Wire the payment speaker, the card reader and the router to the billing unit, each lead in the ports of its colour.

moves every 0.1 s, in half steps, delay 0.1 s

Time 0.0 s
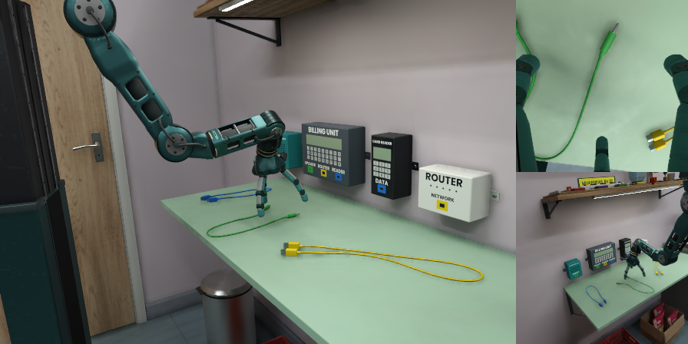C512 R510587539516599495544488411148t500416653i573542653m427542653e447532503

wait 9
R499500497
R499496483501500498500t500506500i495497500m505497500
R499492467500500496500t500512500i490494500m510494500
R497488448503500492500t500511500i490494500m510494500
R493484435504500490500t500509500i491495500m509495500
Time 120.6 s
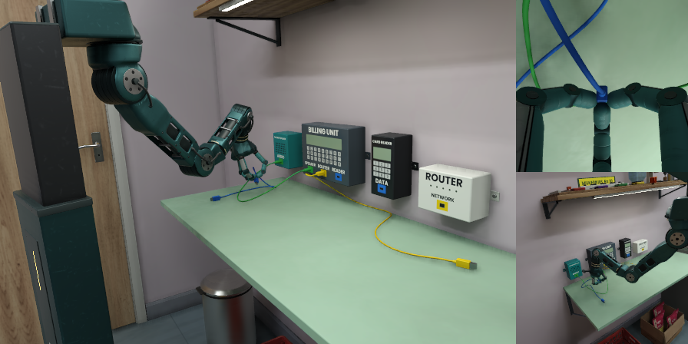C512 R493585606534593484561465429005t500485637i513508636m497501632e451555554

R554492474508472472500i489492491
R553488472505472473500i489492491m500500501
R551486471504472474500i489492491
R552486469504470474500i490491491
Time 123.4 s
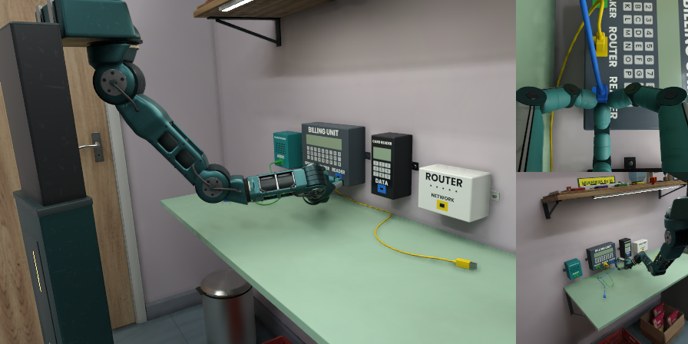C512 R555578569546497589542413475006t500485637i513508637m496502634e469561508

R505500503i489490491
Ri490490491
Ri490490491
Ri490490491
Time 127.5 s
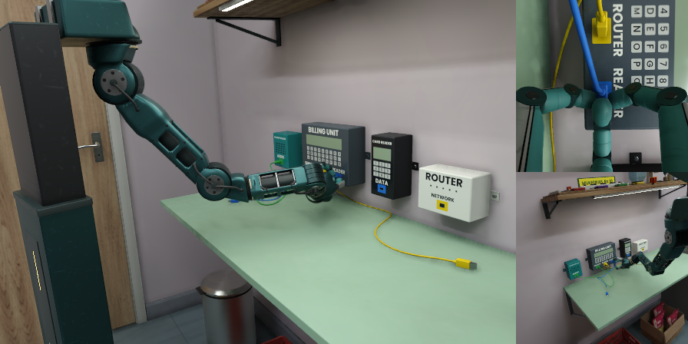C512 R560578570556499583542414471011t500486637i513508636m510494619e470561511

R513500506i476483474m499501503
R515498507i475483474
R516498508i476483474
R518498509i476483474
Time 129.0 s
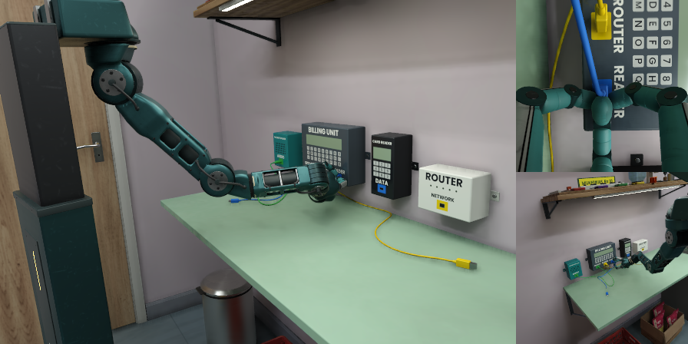C512 R562578571556499583542414471012t500486637i514508636m511493619e473558511

hold
hold
hold
hold
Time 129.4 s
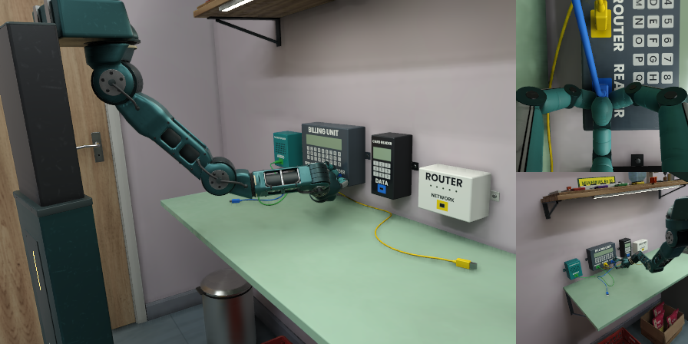C512 R563578571556499583542414471012t500486637i514508636m512493618e474557511

hold
hold
hold
hold
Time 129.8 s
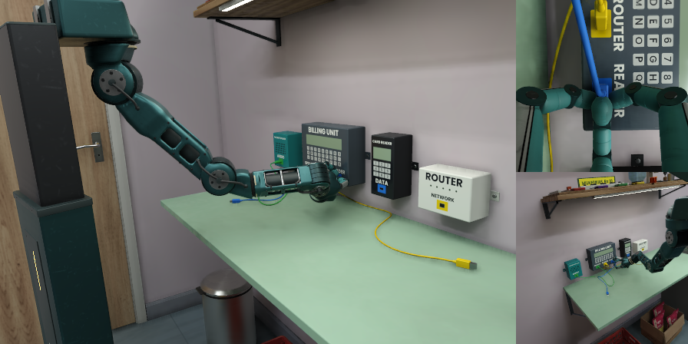C512 R563578571556499583542414471012t500486637i514508636m512493618e474557511

hold
hold
R508502510500514500500t500513491i483490487m499501503
R500502507500524500500t500502498i496498498m500500501
R495502504500528500500t500499500i501500500m499500500
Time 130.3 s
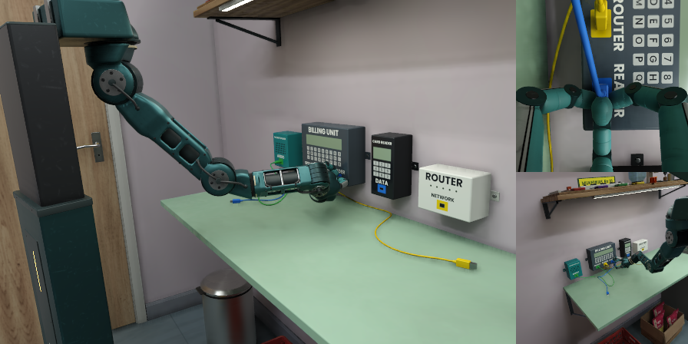C512 R563578571558499581541414470012t500486637i513508636m511494618e472559511

R493502503500526500500t500498500
R492500502500520500500t500497500i502501500m498501501
R491500499500512500500t500497500i503501500m498501502
R491500485t500494500i506503500m487507509
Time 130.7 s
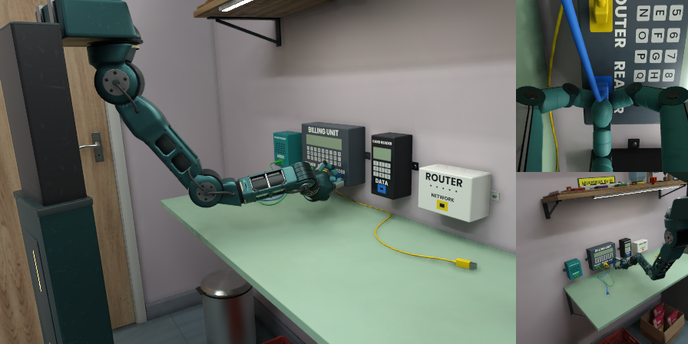C512 R562578570571500570536414463012t500484637i514508636m509495618e462566512

R492500467t500497500i504502500m476514515
R495496440498496499500t500499500i501501500m478512514
R497488425495492492500i498499500m486508509
R493474439490484486500t500501500m494504505
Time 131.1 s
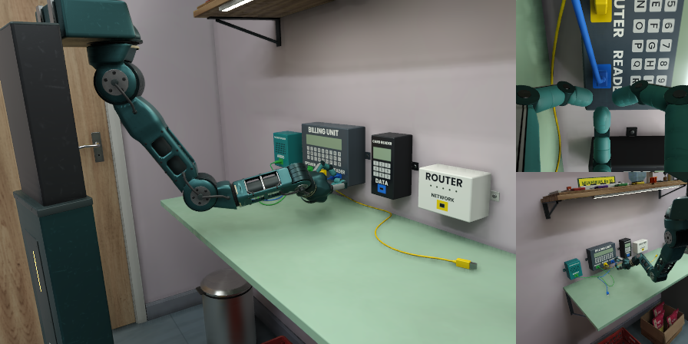C512 R561578564572500569535414463018t500480637i519511636m491505631e460567510

R486464465486476482500
R483458485485472479500m498501502
R478460493485470479500
R473460498485470479500
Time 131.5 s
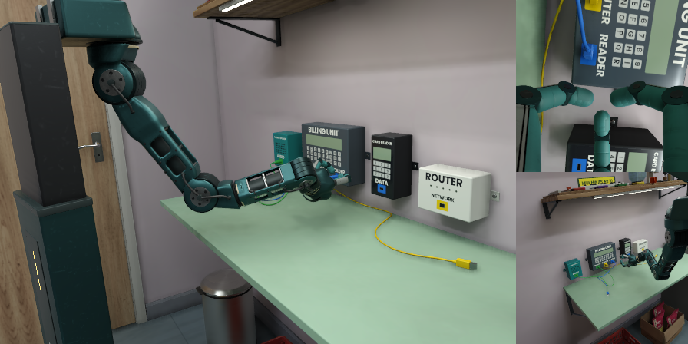C512 R558571555561499579529407476021t500480637i517510636m485509636e463566505

R468464499488470478500
R466472502489468476500
R464478506491468476500
R462486512491470476500
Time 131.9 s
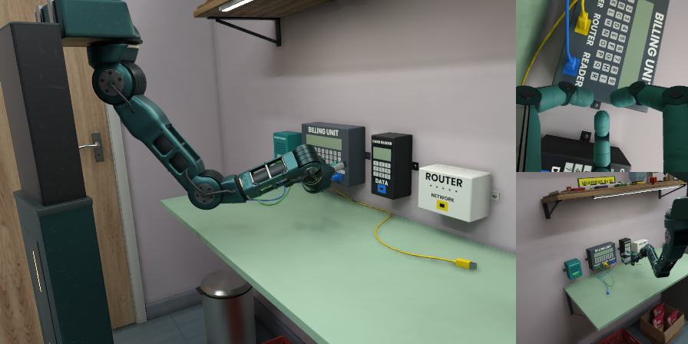C512 R551564555542499591517402491021t500481637i517510636m484509636e466564503

R460490515493470474500
R461496518494470475500
R461498518494470475500
R460502520494472475500
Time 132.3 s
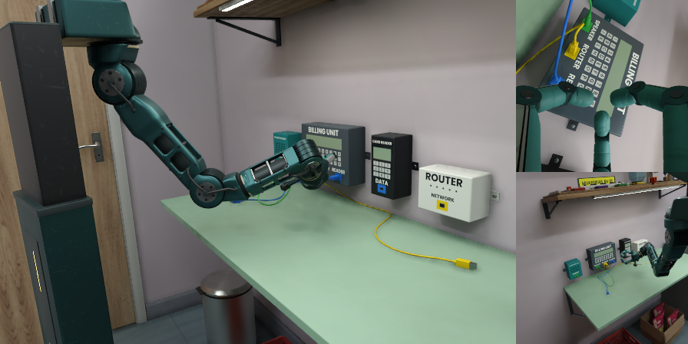C512 R542562558521499598501400499021t500481637i517510636m484509636e467563503

R459504521495470474500
R459508524495470474500
R459508524495470474500
R459510524496470476500
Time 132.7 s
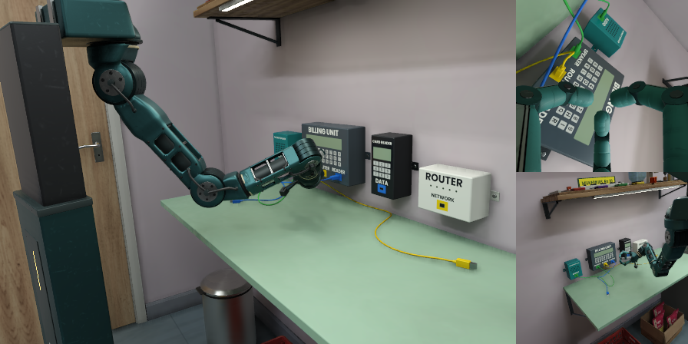C512 R533563563500501600482402501021t500481637i517510636m484509636e467563505

R463510522496472476500
R477506514498484485500
R491502506499494494500
R497500501
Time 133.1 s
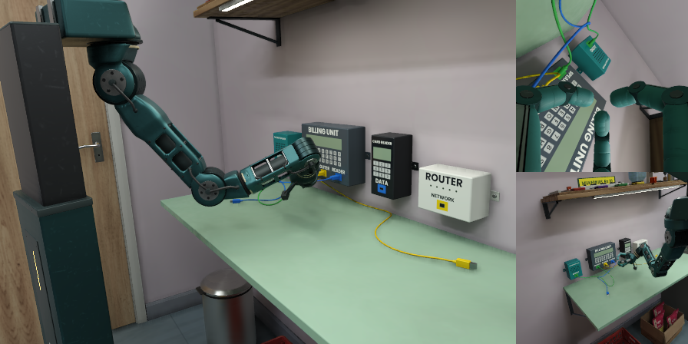C512 R526565567482505598467406499021t500481637i517510636m484509636e467563507

hold
R497500501501498498500
R485504509499488490500
R470510519495478481500
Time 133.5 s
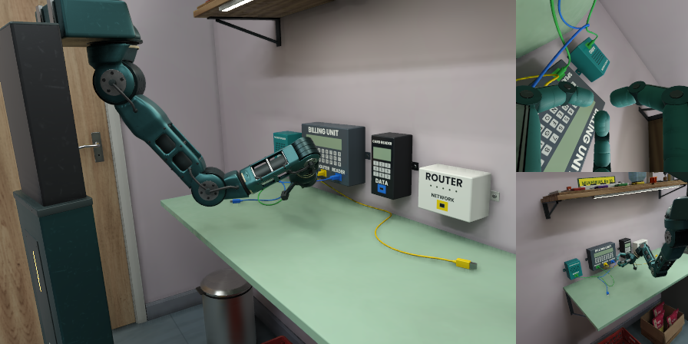C512 R525565567481506598466406499021t500481637i517510636m484509636e467563507

R461512525494472475500
R460512527495470474500
R460512527497470475500
R461512525497470475500
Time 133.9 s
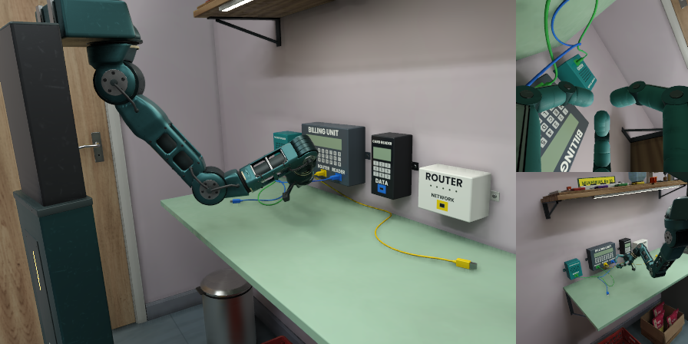C512 R517567572465513593452412494021t500481637i517510636m484509636e466563510

R461514525497470475500
R461514525497470475500
R460514527496470476500
R460514527496470476500
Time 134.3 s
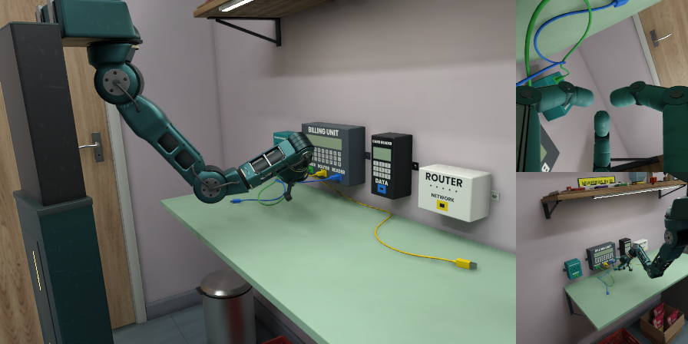C512 R510570576451522584441421486021t500481637i517510636m484509636e466563514

R461512525497470475500
R461514525497470475500
R461514525496470476500
R460516527496470476500
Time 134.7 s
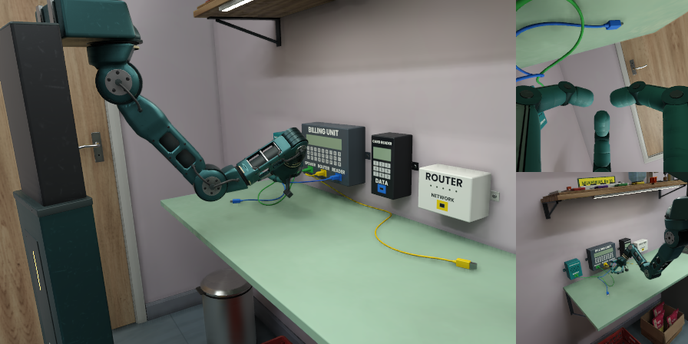C512 R501573581439534571432432474021t500481637i517510636m484509636e465563519

R460514527497470475500
R460516527497470475500
R461516525497470475500
R460516527498470477500
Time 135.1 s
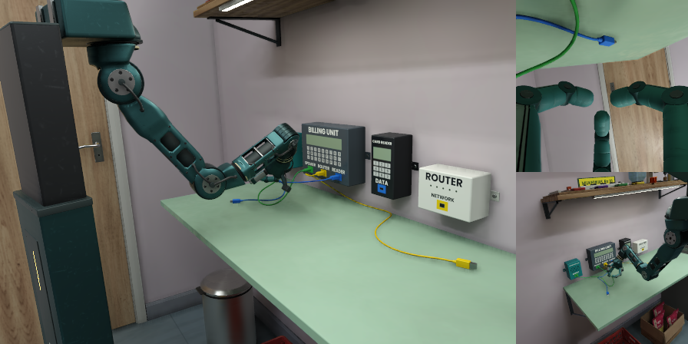C512 R492577587432550554427445459021t500481637i517510636m484509636e462563525

R460516527498470477500
R461516525498470477500
R464516524498470477500
R466516521498474480500
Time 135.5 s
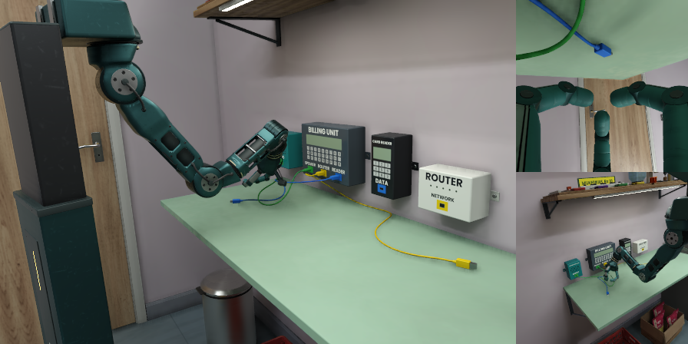C512 R484581592431562537430456444021t500481637i517510636m484509636e459564530

R470518519499478483500
R476520516498482487500
R481522512501488491500
R489520507501492494500
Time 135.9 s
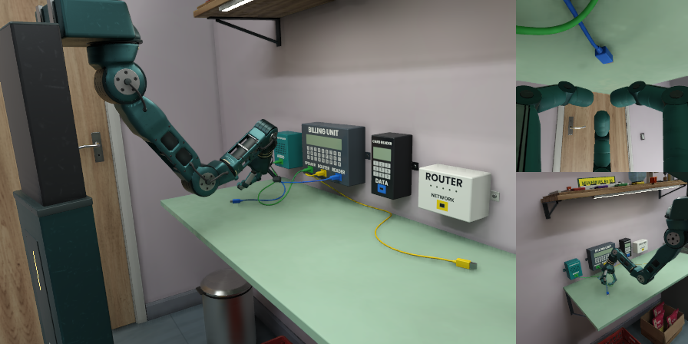C512 R478585596434571526435463434021t500481637i517510636m484509636e456564534

R493514503
hold
hold
hold
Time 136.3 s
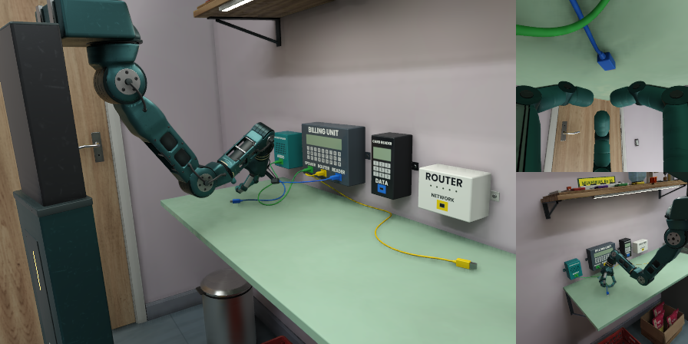C512 R476588597436573523437466430021t500481637i517510636m484509636e454565534

R495518497t500495500i505503500m495503500
R490536496
R489546495
R492540497
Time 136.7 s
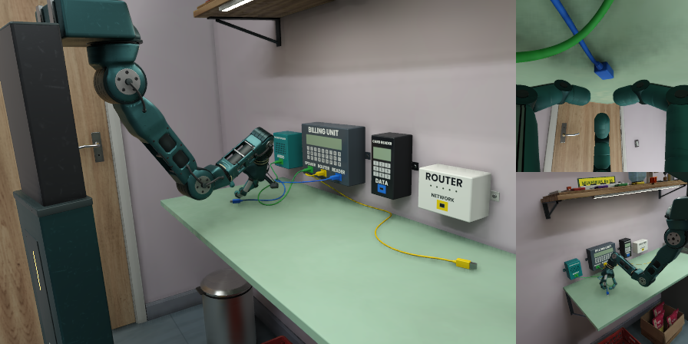C512 R475593596435573523437466430030t500476637i520512636m480512636e452566533

R494532499
R497522501
R500514500
R500510500
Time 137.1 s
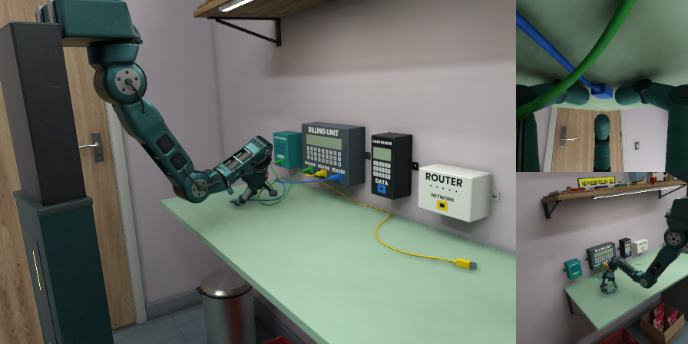C512 R474599596435573523437466430032t500475637i521512636m479512637e450568531

hold
hold
Rt500504500i498499501m503499500
Rt500509500i493496501m507496500
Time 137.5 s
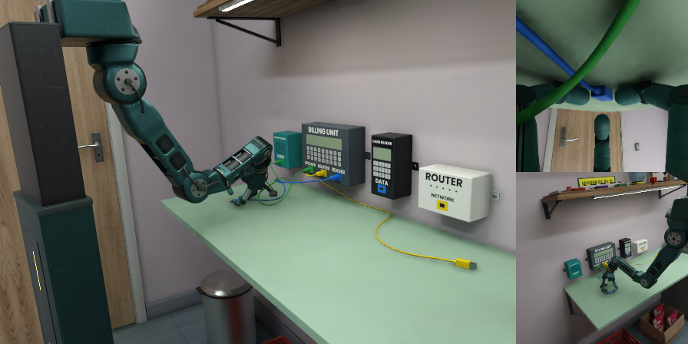C512 R474599596436573523437466430032t500476637i521512636m479512637e450568531

Rt500512500i490494500m510494500
Rt500504500i495497500m505497500
Rt500501497i496497495m503498496
Rt500504493i490494490m506496492
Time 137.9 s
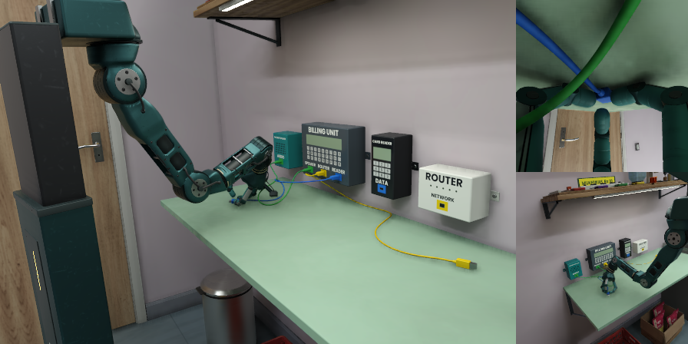C512 R474599596436573522437466431018t500483637i517510638m487508637e450568531

Rt500508492i487492488m510494490
Rt500508494i488493491m508496494
Rt500511495i487492492m505497498
R499500502m502499501
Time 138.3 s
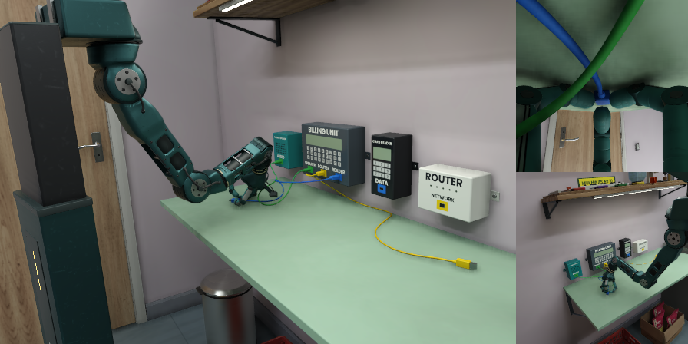C512 R474600596436573522437466431011t500482635i516509635m496503627e450568531

R499496502t500511494
R499488502500500500500
R500478500t500508494i488493491m499501501
R500468500t500505496i492495495m495503504
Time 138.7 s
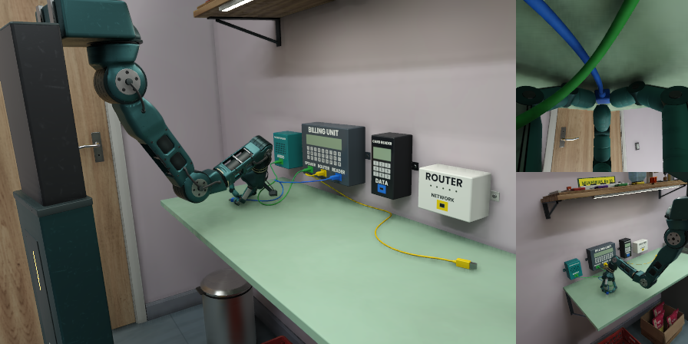C512 R474598596436573522437466431009t500483636i516509636m497502629e450568531

R500464500t500504497i494496496m493504504
R500474500m495503503
hold
hold
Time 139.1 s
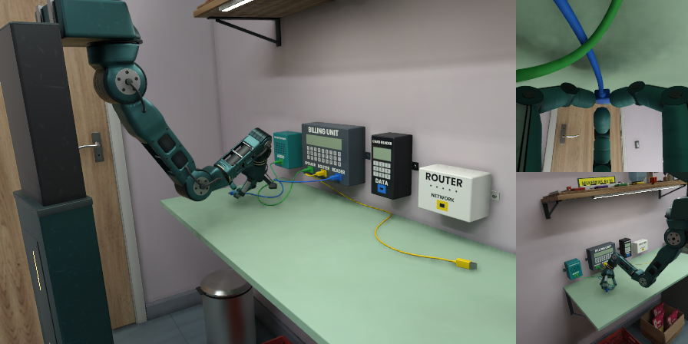C512 R474592596436573522437466431014t500483636i516509636m491505632e451567532

hold
hold
R499486483500508500500
R501474465500516500500
R500474443500524500500
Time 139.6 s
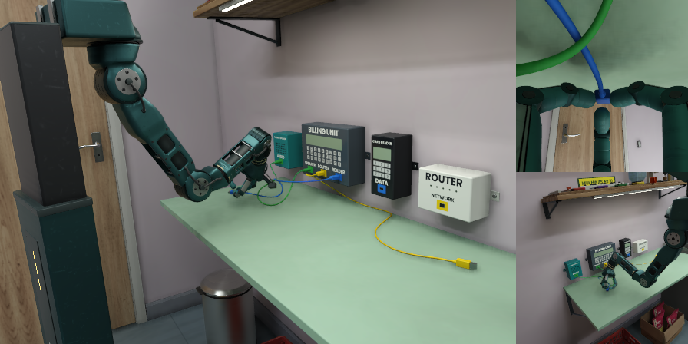C512 R474591595436573524435466432014t500483636i516509636m491505632e451567532

R499482429500530500500
R500488420502534501500m501500500
R501492418502536501500t500506496i492495494m502499498
R506492419502538501500t500507495i490494493m503498497
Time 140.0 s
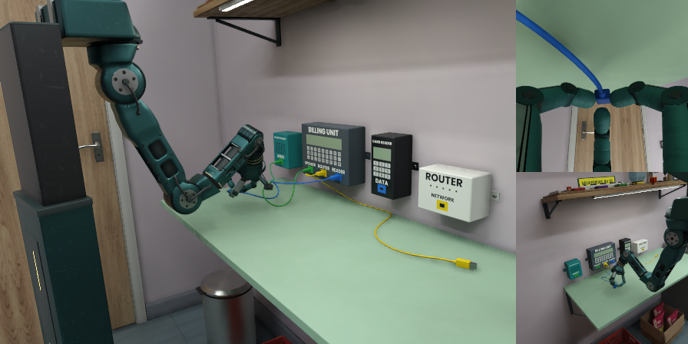C512 R474587580444573539421467449014t500483636i516509636m491505632e445573522

R509492421502538501500t500508495i489493492m504498497
R514492421502536501500t500509494i488492491m504498498
R518494422502536501500t500510493i486492489m504498497
R521494424502538501500m503498498
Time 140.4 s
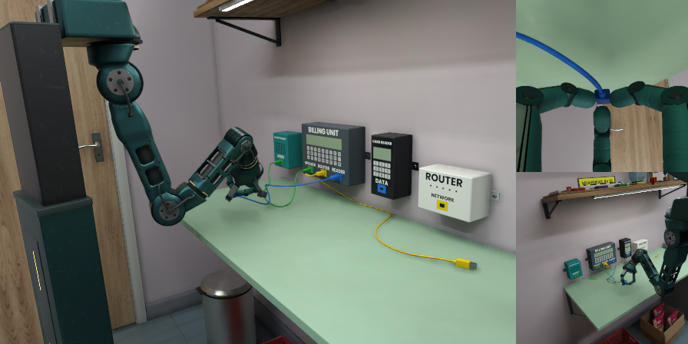C512 R476585564457572554410467472011t500483636i516509636m495503629e436577512

R524492428502538501500m502499499
R529492431501536498500
R532494433501536498500
R536494435503538499500
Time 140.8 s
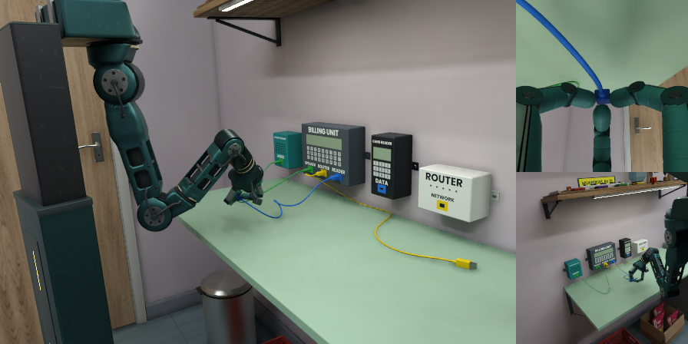C512 R482583549474571565405468497009t500483636i516509636m497502628e430578506

R538494439504538500500t500507495i490494493m496502503
R543494442503538499500t500506496i492495494m495503504
R546494444503538499500t500505497i493495495m494503504
R551494449503536499500t500504497i494496496m496503503
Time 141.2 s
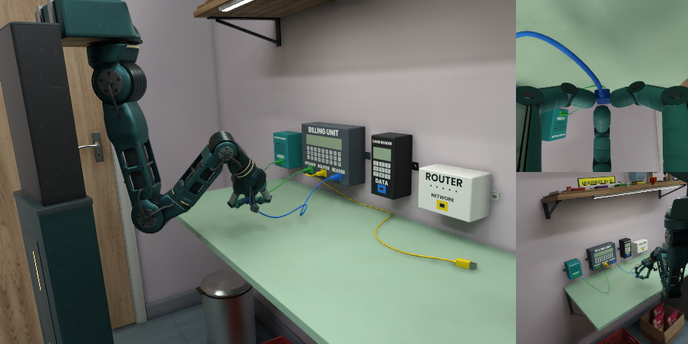C512 R490582536493569572408468522012t500483636i516509636m494504631e428578504

R554494451504536500500i494496496
R558494456504538500500i494496496
R560496460504538500500
R564496465504538500500
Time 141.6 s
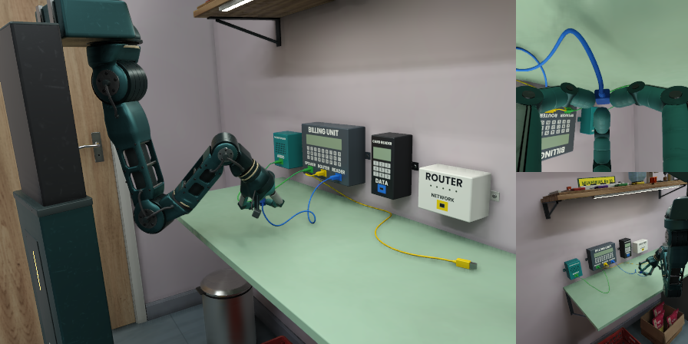C512 R502581526512567574417466545014t500483636i516509636m491505633e430578502

R568496467504538500500
R572496472507538500500
R576496476507538500500
R581496484507538500500i494495495m501500499
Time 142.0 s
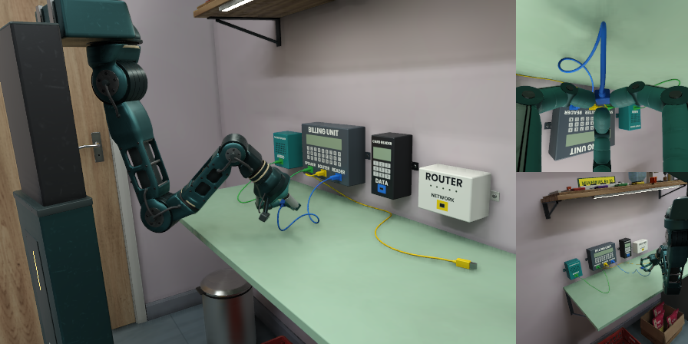C512 R517580519532563571432463563014t500483636i516509636m491505633e435577501

R584496491506538499500i494495495
R588498496506538499500i494495495
R592498500507538500500t500506497i492494495m502499499
R595498507507538500500t500507496i491494494m503498498
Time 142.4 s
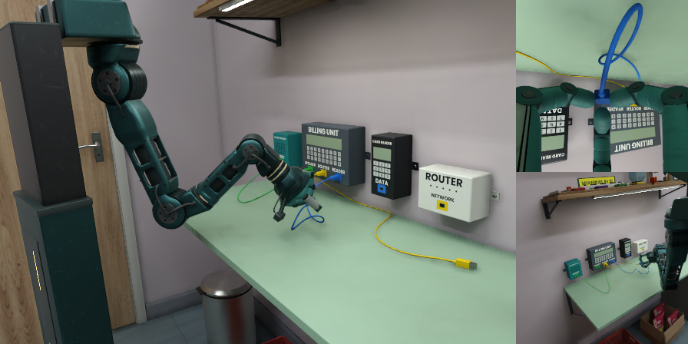C512 R536579516550560563451460577014t500483636i516509636m491505632e443575501

R598498514507538500500t500508494i490493492m504498497
R601498520506538499500t500509494i488492491m504498497
R601498527507538497500t500510493i487491490m504498497
R594498530507532497500i487491490
